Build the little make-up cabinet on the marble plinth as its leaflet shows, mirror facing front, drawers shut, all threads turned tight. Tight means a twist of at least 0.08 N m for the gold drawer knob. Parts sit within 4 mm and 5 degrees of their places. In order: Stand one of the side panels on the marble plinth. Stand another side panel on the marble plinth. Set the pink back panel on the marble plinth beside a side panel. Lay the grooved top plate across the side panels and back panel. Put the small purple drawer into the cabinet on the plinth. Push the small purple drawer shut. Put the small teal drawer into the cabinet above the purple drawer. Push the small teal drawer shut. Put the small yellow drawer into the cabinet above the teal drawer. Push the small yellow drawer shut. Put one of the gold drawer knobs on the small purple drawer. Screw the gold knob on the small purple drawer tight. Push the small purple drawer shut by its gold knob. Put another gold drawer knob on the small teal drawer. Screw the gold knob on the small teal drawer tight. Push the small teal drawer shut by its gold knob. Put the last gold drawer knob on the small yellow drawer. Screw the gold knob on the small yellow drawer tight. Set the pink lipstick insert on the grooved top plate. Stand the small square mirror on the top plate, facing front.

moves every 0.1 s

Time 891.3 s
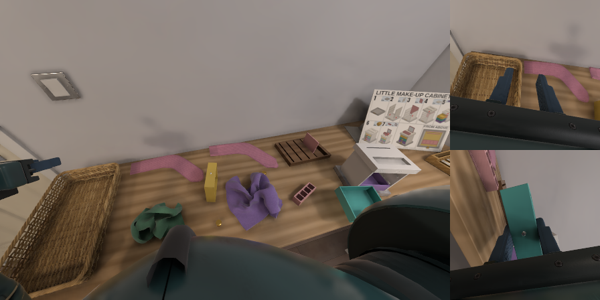C544 R618629304470492595497400491036e576606214 L386574315486556582599500517038e413609238 E485544

R508507494499505502500
R503502499
hold
hold
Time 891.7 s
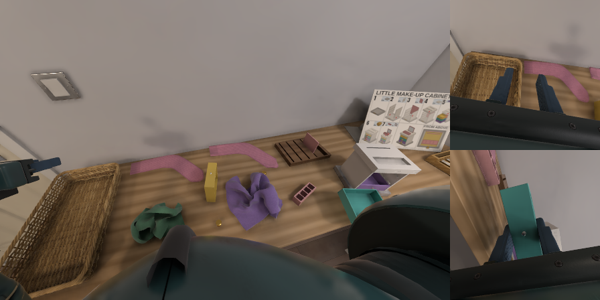C544 R620630303473492596498400491036e576606214 L386574315486556582599500517038e413609238 E485544

hold
B497496500
B492489500
B486482500
B481475501
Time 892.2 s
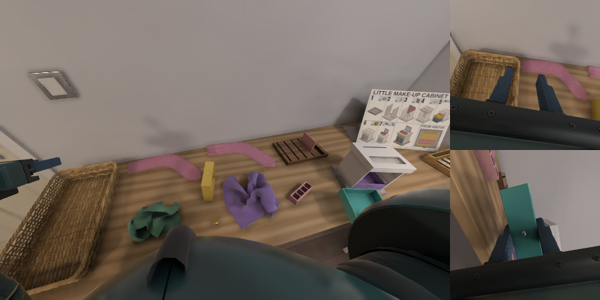C544 R620630303473492596498400491036e576606214 L386574315486556582599500517038e413609238 E485544

B478471501
B476468501
R500500500 B475466500
B475466500
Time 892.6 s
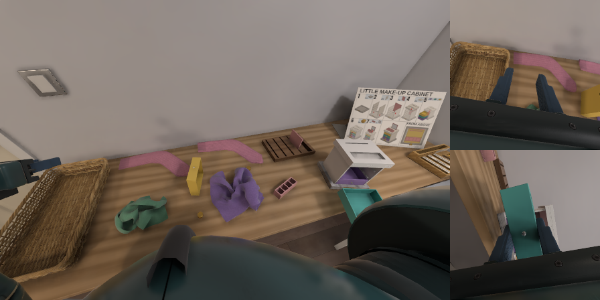C544 R620630303473492596498400491036e576606214 L386574315486556582599500517038e413609238 E485544

B477469501
B480474501
B484480500
B490486500
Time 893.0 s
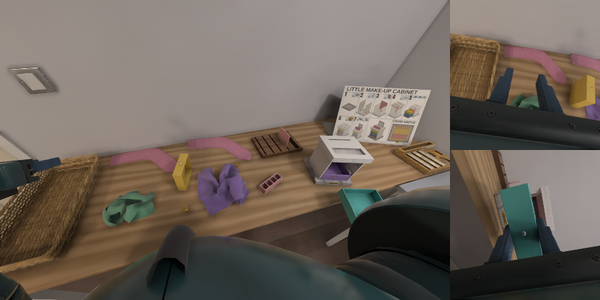C544 R619630303473492596498400491036e575606214 L386574315485555582598500517038e413609238 E485544

B495493500
hold
hold
hold
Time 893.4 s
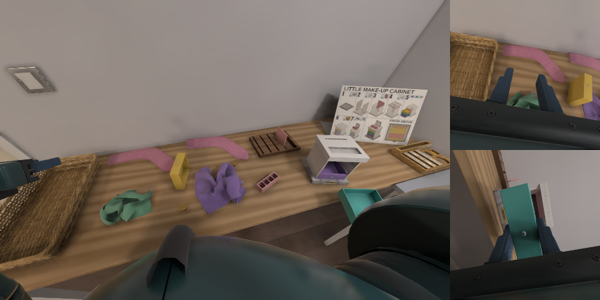C544 R620630303473492596498400491036e576606214 L386574315486556582598500517038e413609238 E485544

hold
hold
hold
R497499508
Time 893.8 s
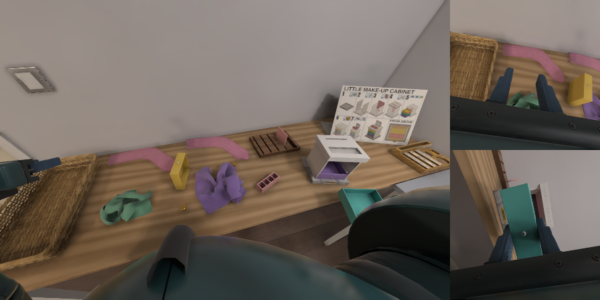C544 R619630303473492596498400491036e576606214 L386574315486556582599500517038e413609238 E485544

R495499517
R493499522
R492499524
R493499526
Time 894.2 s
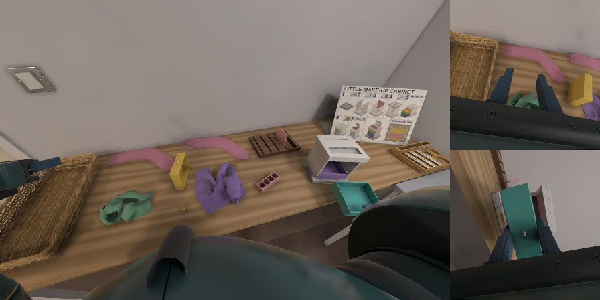C544 R617630312473492596498400491036e575608218 L386574315486556582599500517038e413609238 E485544

R495500527
R498500524
R499500519
R500500510
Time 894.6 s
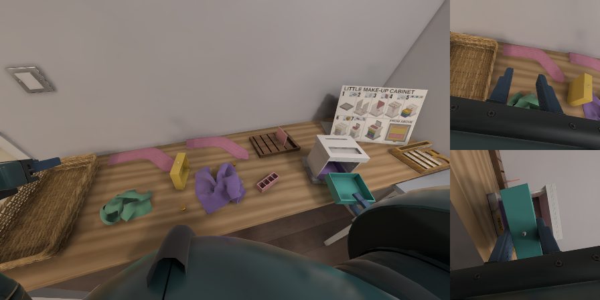C544 R615630322473492596498400491036e576610224 L386574315486556582599500517038e413609238 E485544

R500500503
hold
R500499500
hold
hold
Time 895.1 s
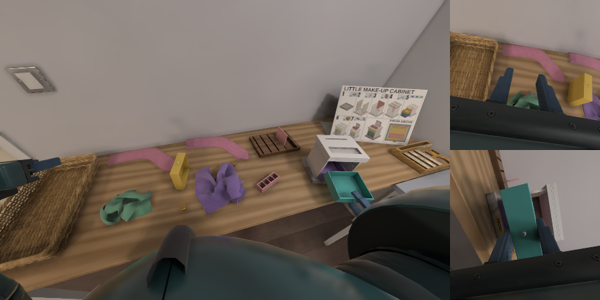C544 R615630323473492596498400491036e577610224 L386574315486556582599500517038e413609238 E485544

R499500500500502500500
R498501502500504501500
R497502503500505502500
R497501503500504501500
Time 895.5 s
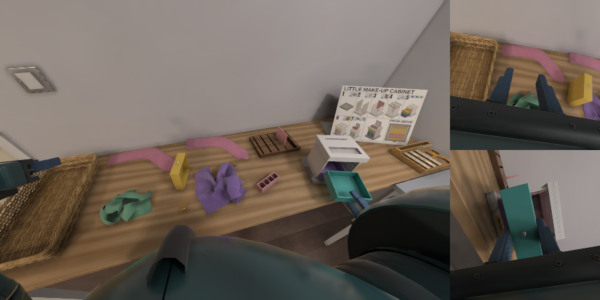C544 R614631324478492597499400492036e574611224 L386574315486556582599500517038e413609238 E485544

R498500504
R499499505
R500499506
R500500506
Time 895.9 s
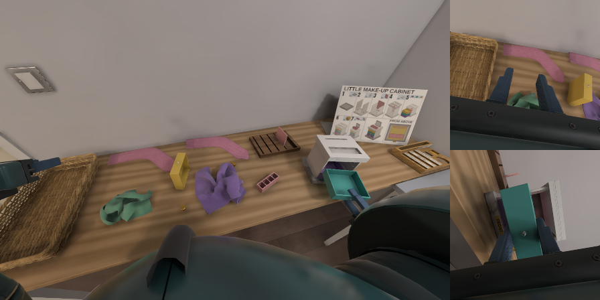C544 R614630326479492598499400492036e573611225 L386574315486556582599500517038e413609238 E485544

R500500506
R499500505
R497500502
R497500501500499501500
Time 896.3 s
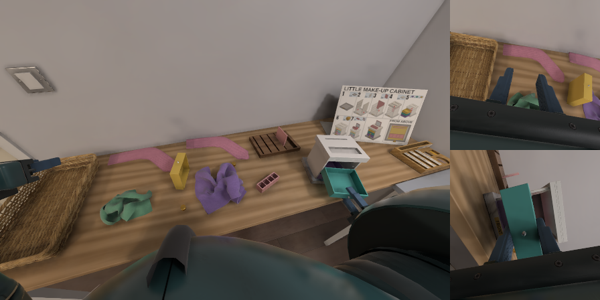C544 R613631327479492597499400492036e573612226 L386574315486556582599500517038e413609238 E485544

R500500501500497501500
R502500503500495500500
R503499503500495500500
R503499504
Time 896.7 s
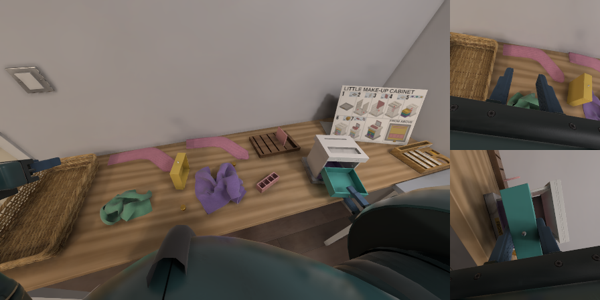C544 R614631328474492596500400492036e576611227 L386574315486556582599500517038e413609238 E485544

R502499505
R501501504
R501503501
R501502501
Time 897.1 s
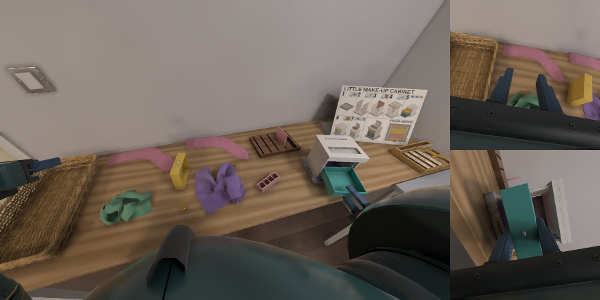C544 R615631329473492596500400492036e578611229 L386574315486556582599500517038e413609238 E485544

R501498503498500500500
R500497505497500500500
hold
R500499501
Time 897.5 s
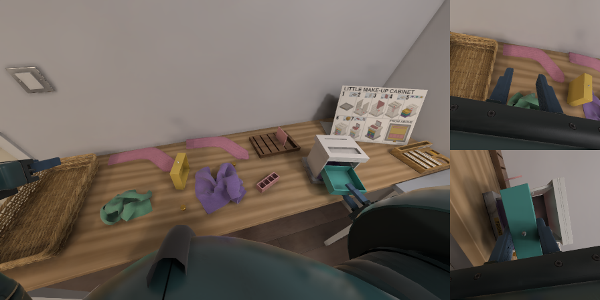C544 R615631331473495596500400495036e578611229 L386574315486556582599500517038e413609238 E485544

hold
hold
R500497504497500500500
R500494508494500500500
R500495512495500500500e511495498
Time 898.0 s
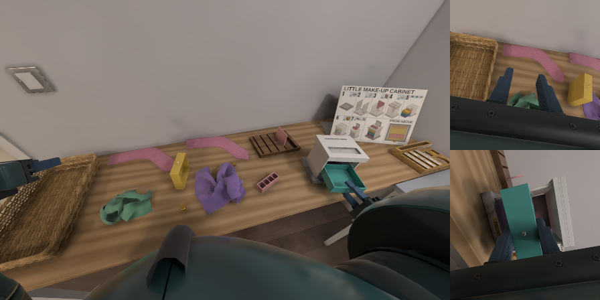C544 R615629333474501596500400501036e580610228 L386574315486556582599500517038e413609238 E485544

R501497516497500500500
R501498520
R501499521
R500500519
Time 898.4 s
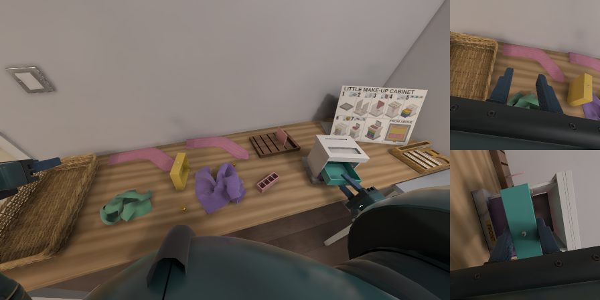C544 R616629341473503596500400503036e584610232 L386574315486556582599500517038e413609238 E485544

R500500515
R500499509
hold
hold
